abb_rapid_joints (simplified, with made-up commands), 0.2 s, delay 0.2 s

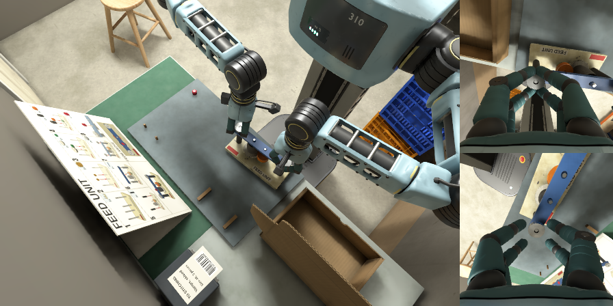R joints 89 29 -92 115 -92 88 -126, 376 -43 140, 0 0 -100, 85 53 0, 30, tips 19 -23 131, 19 24 131, -19 23 131, -19 -23 131. L joints 87 45 -93 126 -95 87 5, 360 115 126, 0 0 -100, 23 -97 0, 0, tips 19 6 131, 19 -9 130, -19 -9 131, -19 7 131. Torso joints 741. Base. Camera 673 217 847, -28 -28 -92, -73 69 1
T_ROB_R: MoveAbsJ [88.6,29.3,-91.5,115.1,-92.1,88.3,-126.3], v10, fine, tool0;
T_ROB_R: g_MoveTo 30.1;
T_ROB_R: Set_thumb [18.6,-22.6,131.0];
T_ROB_R: Set_index [18.6,23.6,130.8];
T_ROB_R: Set_middle [-18.6,23.0,130.9];
T_ROB_R: Set_ring [-18.6,-23.1,131.2];
T_ROB_L: MoveAbsJ [87.0,45.2,-93.0,126.2,-94.9,87.0,4.6], v10, fine, tool0;
T_ROB_L: g_MoveTo 0.0;
T_ROB_L: Set_thumb [19.0,6.0,130.6];
T_ROB_L: Set_index [18.6,-8.5,130.5];
T_ROB_L: Set_middle [-18.6,-8.6,131.0];
T_ROB_L: Set_ring [-18.6,7.0,130.6];
Set_torso [740.9];
Set_base [0.0,0.0,0.0];

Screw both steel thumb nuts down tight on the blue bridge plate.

T_ROB_R: MoveAbsJ [87.3,29.3,-92.8,114.9,-94.0,87.1,-126.4], v30, fine, tool0;
T_ROB_R: g_MoveTo 11.7;
T_ROB_R: Set_thumb [18.6,-11.1,128.0];
T_ROB_R: Set_index [18.6,7.7,126.2];
T_ROB_R: Set_middle [-18.6,6.9,126.4];
T_ROB_R: Set_ring [-18.6,-5.7,125.7];
T_ROB_L: Set_thumb [18.2,3.2,129.5];
T_ROB_L: Set_index [18.6,-4.3,128.7];
T_ROB_L: Set_middle [-18.6,-2.8,128.7];
T_ROB_L: Set_ring [-18.6,1.0,128.0];
